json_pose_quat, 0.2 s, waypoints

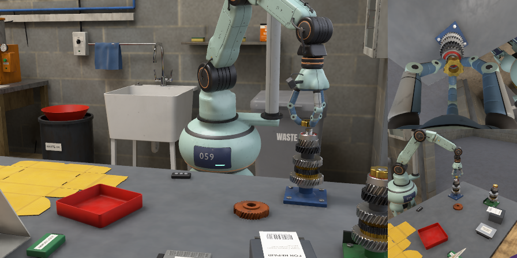R 394 349 233, 0 0 -100, -92 -39 0, 33, tips 0 -22 145, 23 13 146, -21 13 145. Base. Camera 1669 333 487, -95 -24 -22, -24 97 -1
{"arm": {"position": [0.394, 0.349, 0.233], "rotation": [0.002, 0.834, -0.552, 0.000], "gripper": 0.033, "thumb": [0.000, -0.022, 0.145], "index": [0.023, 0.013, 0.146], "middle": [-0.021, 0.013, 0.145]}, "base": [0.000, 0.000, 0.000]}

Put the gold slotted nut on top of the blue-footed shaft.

{"arm": {"position": [0.395, 0.349, 0.223], "gripper": 0.018, "thumb": [0.000, 0.013, 0.123], "index": [-0.021, -0.013, 0.105], "middle": [0.022, -0.012, 0.107]}}
